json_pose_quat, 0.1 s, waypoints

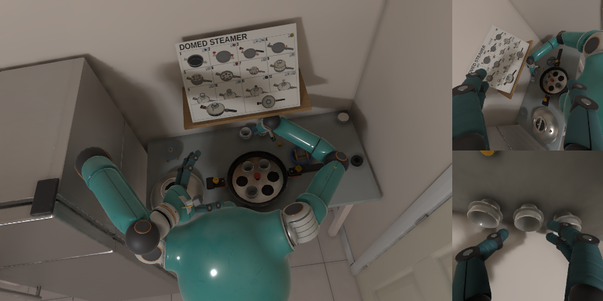R 606 -211 919, 51 9 -86, -31 95 -8, 62, tips 0 -41 145, 12 39 147, -12 39 147. L 104 10 1434, 70 -55 -45, -67 -29 -68, 126, tips 0 75 145, 12 -74 147, -12 -74 147. Base. Camera -280 -93 2178, 53 5 -85, -11 -99 -12
{"right": {"position": [0.606, -0.211, 0.919], "rotation": [0.268, -0.160, 0.950, 0.003], "gripper": 0.062, "thumb": [0.000, -0.041, 0.145], "index": [0.012, 0.039, 0.147], "middle": [-0.012, 0.039, 0.147]}, "left": {"position": [0.104, 0.010, 1.434], "rotation": [0.051, -0.613, 0.592, -0.521], "gripper": 0.126, "thumb": [0.000, 0.075, 0.145], "index": [0.012, -0.074, 0.147], "middle": [-0.012, -0.074, 0.147]}, "base": [0.000, 0.000, 0.000]}

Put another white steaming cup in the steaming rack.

{"right": {"position": [0.615, -0.209, 0.913], "rotation": [0.249, -0.135, 0.959, -0.001]}, "left": {"position": [0.103, 0.010, 1.434]}}
